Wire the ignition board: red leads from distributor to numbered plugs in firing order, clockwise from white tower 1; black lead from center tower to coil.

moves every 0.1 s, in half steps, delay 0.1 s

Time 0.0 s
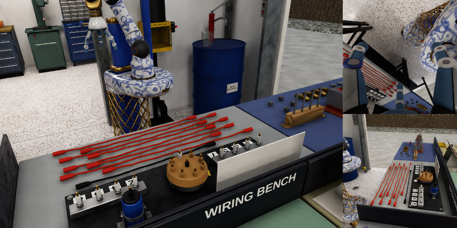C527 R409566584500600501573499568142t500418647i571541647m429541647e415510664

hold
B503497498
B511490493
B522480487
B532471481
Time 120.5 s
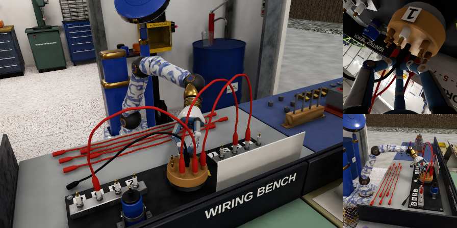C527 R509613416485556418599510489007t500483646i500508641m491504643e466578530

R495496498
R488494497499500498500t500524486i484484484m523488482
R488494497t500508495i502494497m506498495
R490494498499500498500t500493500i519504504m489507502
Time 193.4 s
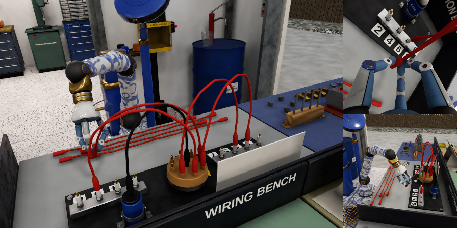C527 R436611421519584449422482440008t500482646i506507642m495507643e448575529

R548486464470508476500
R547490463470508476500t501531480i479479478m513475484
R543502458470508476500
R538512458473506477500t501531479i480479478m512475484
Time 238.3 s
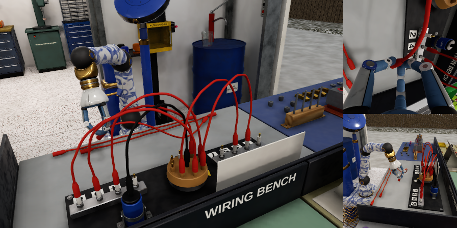C527 R441606440521592468489469405009t500483646i506508642m493507643e443572537

R583470469494518466500
R584476467494518466500t501531479m513477485
R584482462493516464500
R580486459493518464500t501531479m512477486
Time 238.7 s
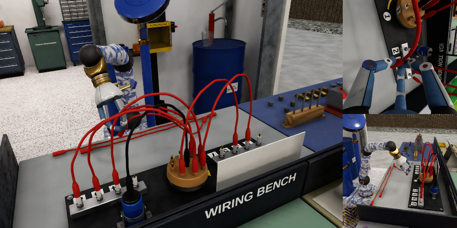C527 R459600434538584460469471409009t500483645i506508642m493507643e444573535

R580494453493518464500
R582500452493518464500e519502494
R577506450494518466500t501531479i481476478m511477487
R571512452493518468500
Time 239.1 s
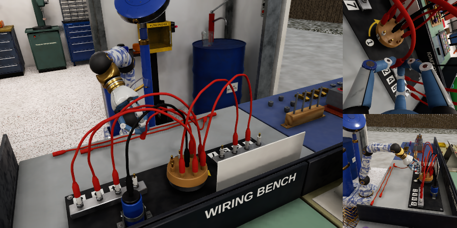C527 R477598424552570451452478415009t500483645i506508642m493507643e447573533

R561522454494516470500
R551528461493514473500t501532479m509477487
R536532467495512478500
R526532474496508486500
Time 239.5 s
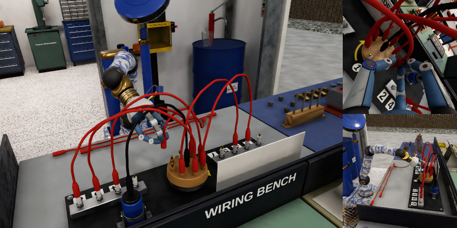C527 R490601414560556443438486422009t500482646i506508642m493507643e450574531

R517526480t501532478i482476478m508477488
R513518486499502498500t501527483i488477484m503481493
Rt501524486i491479488m500484496
R502504499t501525486
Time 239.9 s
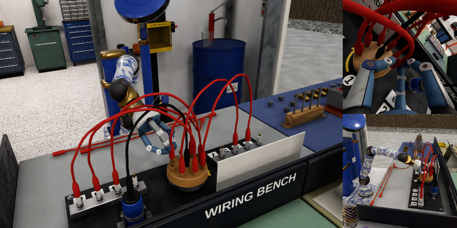C527 R495606410561551440435489425009t500482646i506508642m493507644e452575529

Rt501527483
R500500500t501529482m501485495
hold
Rt501528483
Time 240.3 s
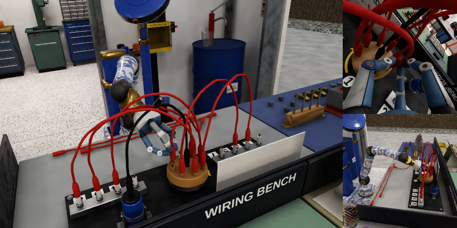C527 R495607409561551439435489425009t500482646i506507643m492506644e452575529

hold
hold
hold
hold
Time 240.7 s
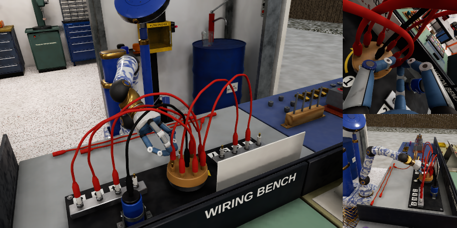C527 R495607409561551439435489425009t500482646i506507643m492507644e452575529

hold
Rt501528483
R500502500t501528483
R498506501501498502500t501528483
R497512499502498504500t501528482
R497512499501498506500
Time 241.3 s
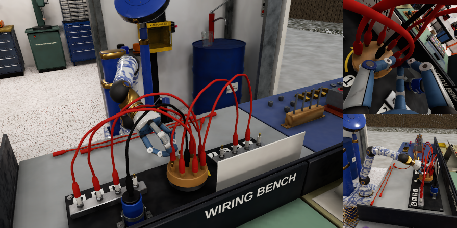C527 R495608409561552440435489425009t500482646i506507643m492507644e452575528

R499512498501498506500
R500512500t501528483
R500514500t501528483m501485495
R498512501t501528483
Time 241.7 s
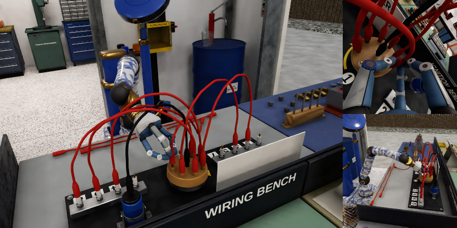C527 R495611409560554441437487424009t500482646i506507643m492507644e452576527

R498512501t501528483
R500512500t501527483
R500516500t501529481i488478485m503483493
R499518498t501532478i485477482m507481490
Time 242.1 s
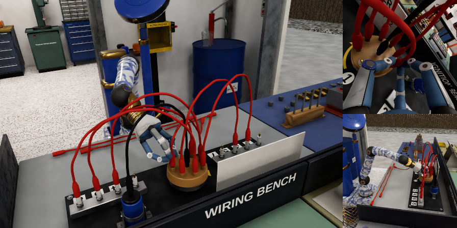C527 R495613409560554441436487424009t500482645i506508643m492507644e452575528

R499520498t501533478i481475478m510479488
R501524497t501533478
R501524497t501533477i482475478
Rt501533477m509479488
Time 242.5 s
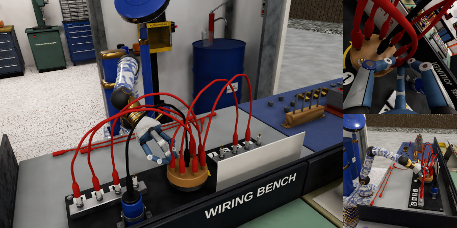C527 R495614409560553440436487424009t500482645i506508642m493507644e452575528

Rt500530482i475482476m526482474
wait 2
R501508497
R500502496
R498498496
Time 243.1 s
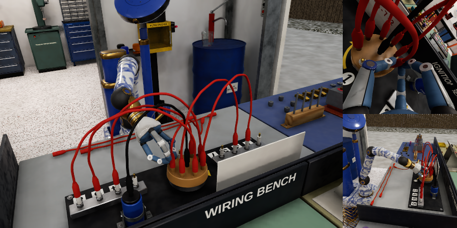C527 R495614410560553441436487424009t500483645i505509642m494508643e452576528

R499496498
R499496498t500529482i477481478m525481475
hold
hold
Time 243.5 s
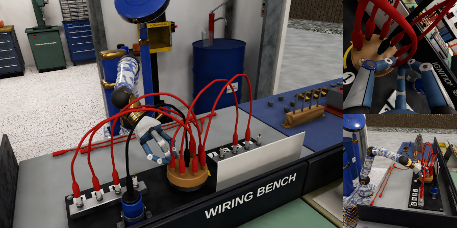C527 R495614409560554441437487424009t500483645i504509642m494508643e452576527

R500496500t500515492i488489490m514490489
R501496502t500500501i499500500m501500500
R501496502500500500500t500499500i501500500m499500500
R499496503t500499500i501500500m499501500
R496492506t500499499i501500499m499501499
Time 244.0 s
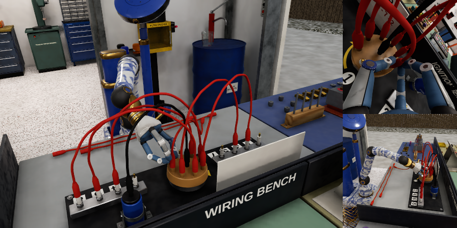C527 R495614410560554441437487424012t500481646i505510643m492509644e452575528

R491486510t500498499i502501499m498501499
R485480515t500492500i512504502m490504501
R479474522500498500500t500493501i514503504m488504503
R475466532499490503500t500496501i512502504m490503503
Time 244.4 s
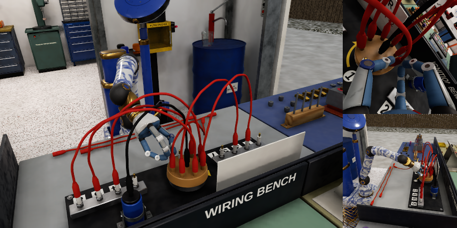C527 R493611412560554441437487424019t500478645i509512642m488510643e451575530

R475462543499480507500i508501502m494502502
R482466555499472509500m496501501
R491476565498466512500
R499484570498464512500
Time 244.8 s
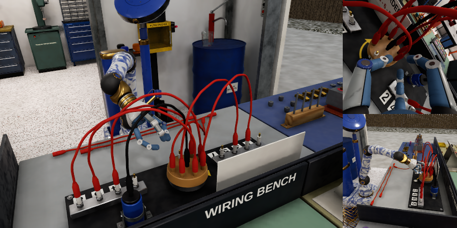C527 R489604421564556448447484417036t500474646i522514646m478513646e447573535

R507490573499464513500
R513496573499464513500
R519500570498462512500t500499500
R523502569498462512500
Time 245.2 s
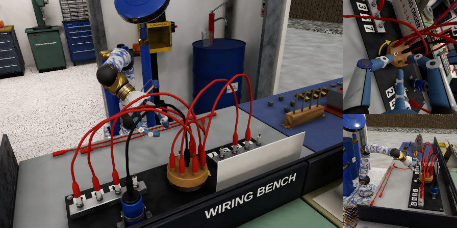C527 R490602436570561464471479407037t500473646i523514646m477513647e444572540

R525504570499462513500
R529508568499462513500
R534512566498462512500
R537512562498464512500
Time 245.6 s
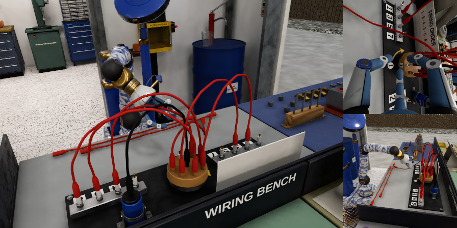C527 R495603451572567482499476403038t500473646i523514646m477513647e443571543

R539514562498464512500
R541514561498464512500
R540516559499464513500
R540516559499464513500
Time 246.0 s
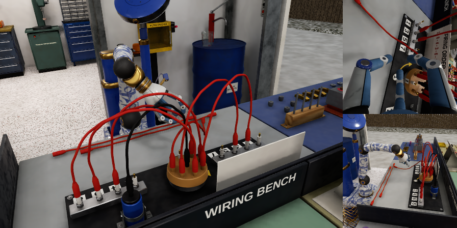C527 R503606465568573499526475407038t500473646i523514646m477513647e444571544

R542516558498464512500
R543516560498464512500
R543516560498464512500
R542516558498464512500
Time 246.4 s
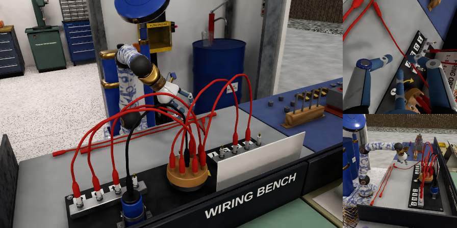C527 R512609478559579515551477417038t500473646i523514646m477513647e446571544

R540514559498464512500
R543516560498464512500
R543516560498464512500
R542518558498464512500
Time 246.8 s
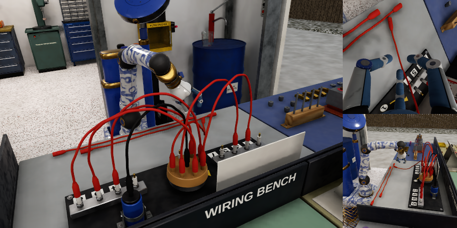C527 R520613491547584528573481434038t500473646i523514646m477513647e449572543

R540522559498464512500
R538528558498466512500
R535532557498466510500
R527540549498466510500
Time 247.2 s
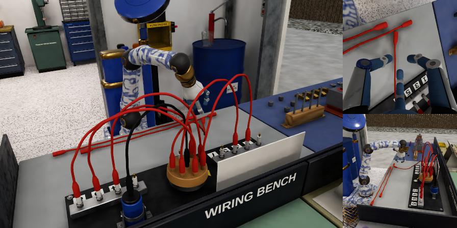C527 R528618504531588536589488456038t500473646i523514646m477513647e455573541

R520548542498468510500
R513548531499474509500
R508544525499484507500
R503536518499492503500
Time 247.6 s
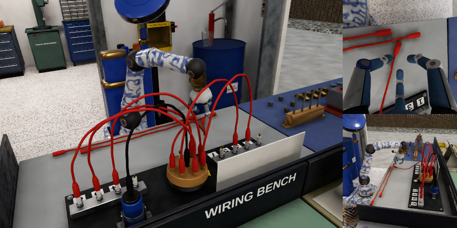C527 R532627513516590540597494477038t500473646i523514646m477513647e460574539

R502526514
R501514506
hold
hold
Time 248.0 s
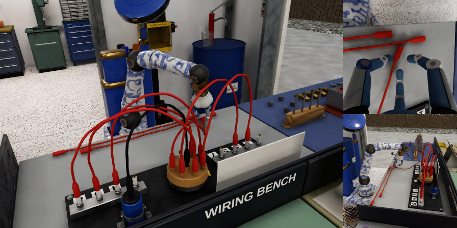C527 R533634516513590541598495481038t500473646i523514646m477513647e460574540

hold
R503510507500494500500
R508522514500490500500
R510530518500488500500
R505534517500488500500
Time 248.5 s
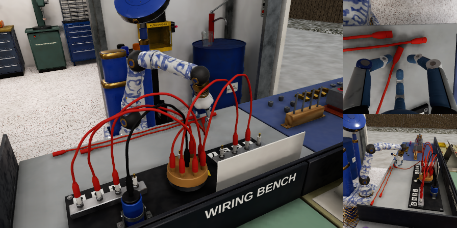C527 R534636517512590541599495484038t500473646i523514646m477513647e461574540

R504530514
R501522508
hold
hold
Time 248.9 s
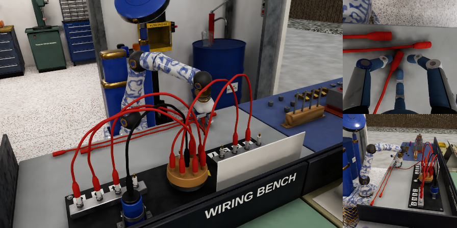C527 R535642520510590541599494489037t500473646i523514646m479513646e462574540

Rm497501501
Rm496501501
Rt500502500i499499500m499499501
R500506500t500505500i497497500m501498501
R500508500
R498510501t500505500i497498500m501498501
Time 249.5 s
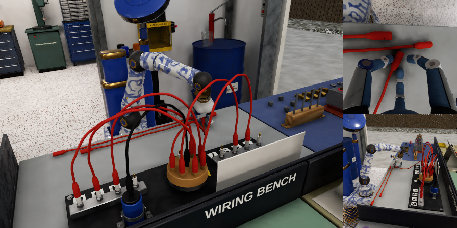C527 R535642520510591541599494489031t500476646i521512646m482512645e462574540

R499510503t500505500i496498500m500499502
R501512502t500505500m499499502
R500512500t500498500i496498500m499499502
Ri496498500m494501502
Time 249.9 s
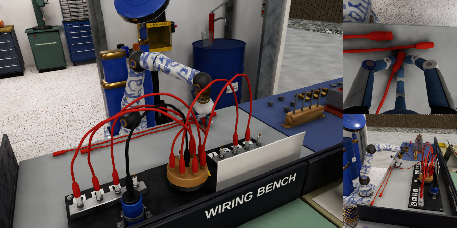C527 R534643520509591541599494489021t500481646i517510646m487510644e462574540

R502512499
Ri496498500m493501503
Ri496498500
Rt500508497i487492493m506494497
Rt500519490i475485481m519486487
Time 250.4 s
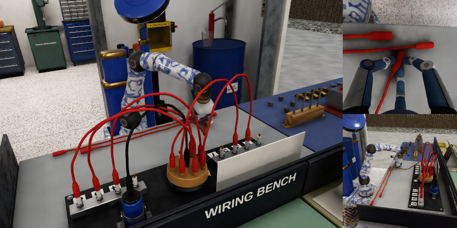C527 R534643520509590542599495489018t500480645i514508647m488510643e462574540

Rt500528483i469481471m529481476
Ri476482477m526483478
Rt500527485i481481482m525483479
Ri482480482m524482479
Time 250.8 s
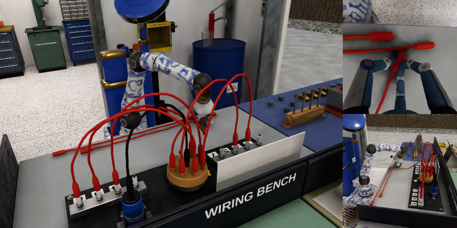C527 R534644520509590542599495489009t500482644i503507641m492507642e463575539

Ri483480482
R502500499
R502486499
R502468499495500498500t499528483i484479482m524481478
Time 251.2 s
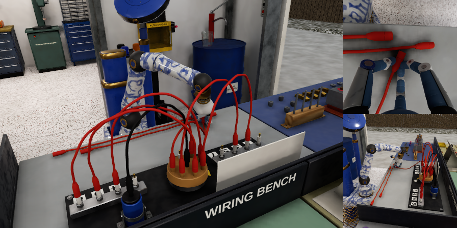C527 R534643520509590542599495489008t500481644i503507642m492507642e462575539

R500448500490498498500t499526485i487480486m520483482
R499438494481496495500t499521489i494483492m514486488
R499432483471494493500i495483492
R499438468465492493500t499522488
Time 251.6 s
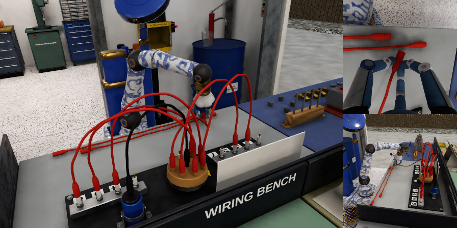C527 R535634519510593535599492491008t500481645i504506642m492507642e460573542

R500448450463492494500t499523487i495483492m513486488
R502460438463492494500t499524486i493482491m515485487
R502468432462492492500t499527484i490480488m518483484
R501474430462492492500t499530481i487479485m520481480
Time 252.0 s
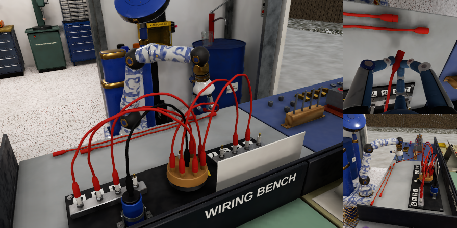C527 R535623509513599510599487500009t500481645i505506643m493507642e457573544

R500478428462492492500t499532479i485478483m521481478
R501480430460492493500t499530481i486478484m521481479
R500480428460494493500t499529482
R501478430462494492500
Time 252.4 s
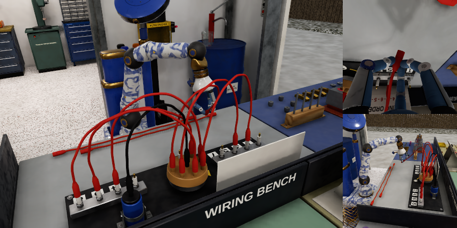C527 R535618493519597484598483510008t500481645i505506643m494507642e455572546

R500480428462492492500t499529482i487478485m520481480
R500480428462492492500t499529481
R500480428460492493500t499530481i488478486m519480480
R500482428460492493500
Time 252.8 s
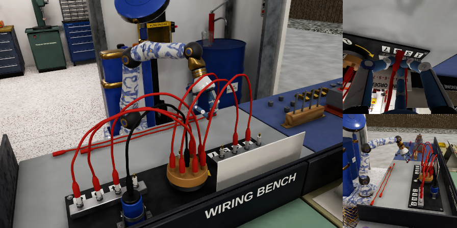C527 R535613478525588460596482521008t500480645i505505643m494507641e453571547

R500484428462492492500
R501486426461492490500t499530481i489477486
R505490424461492490500
R507500430462494492500
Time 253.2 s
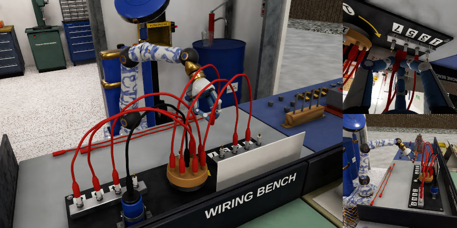C527 R536609462533572439594484531008t500480645i506505643m494506641e450571548

R511512434465494493500t499530481i490477487m517480481
R514522446471494493500t499530480
R517530458478494494500
R514530472486496497500t499530480i491477487
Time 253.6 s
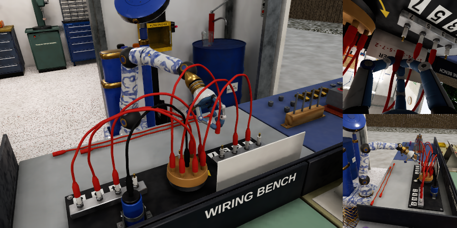C527 R538610447539554425591488539008t500480645i506505643m495506641e452571546

R511524480
R505514487497500499500t499526485i497482493m510481487
Rt499523487i500486496m507482490
R500500500t499523487
